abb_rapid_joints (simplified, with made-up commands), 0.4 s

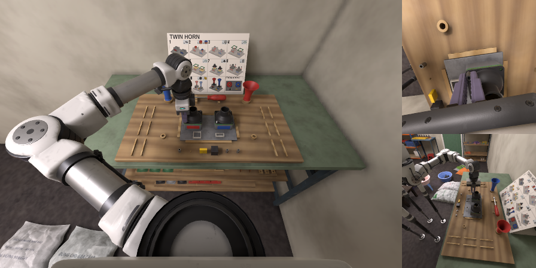R joints -65 97 85 113 82 92 38, 688 69 958, 0 0 -100, 100 8 0, 9. Torso joints 639. Base. Head 0 52. Camera 245 0 1423, 61 0 -79, 0 -100 0
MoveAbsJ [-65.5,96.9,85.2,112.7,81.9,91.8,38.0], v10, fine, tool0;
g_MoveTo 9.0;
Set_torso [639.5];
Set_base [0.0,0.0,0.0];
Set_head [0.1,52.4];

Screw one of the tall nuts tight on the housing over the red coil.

MoveAbsJ [-65.4,94.8,83.9,112.8,83.3,93.7,88.1], v30, fine, tool0;
g_MoveTo 0.2;
